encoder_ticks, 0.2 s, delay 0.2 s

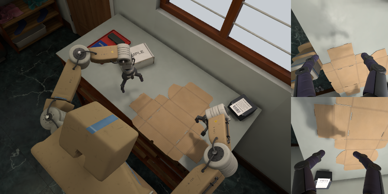R joints 113 10 -128 62 -56 33 58, 547 -181 159, 14 15 -98, -2 99 15, 75, tips 0 -47 146, 0 45 147. L joints 111 31 -117 76 -70 21 -58, 492 292 138, 7 -10 -99, 96 -25 10, 115, tips 0 67 146, 0 -65 147. Torso joints 500. Base. Camera -29 -242 1227, 40 33 -85, 67 -74 2
3337,2163,593,2749,1415,2425,2710,75,0,-47,146,0,45,147,3309,2400,714,2915,1254,2290,1385,115,0,67,146,0,-65,147,500,0,0,2048

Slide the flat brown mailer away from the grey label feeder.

3217,2204,614,2711,1502,2329,2665,70,0,-44,146,0,43,147,3237,2316,799,2787,1233,2264,1734,116,0,67,146,0,-66,147,501,0,0,2048
